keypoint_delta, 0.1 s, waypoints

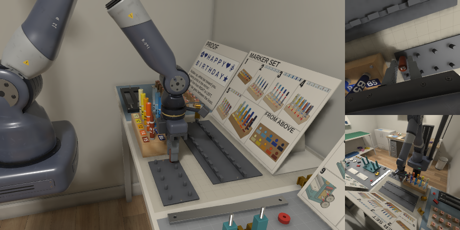R 7 411 647, -1 100 -1, 28 -1 -96, 26. Base. Camera 441, 1 41 91, 100 -2 0

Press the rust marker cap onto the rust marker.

R501500500499499500499499500 B500501500
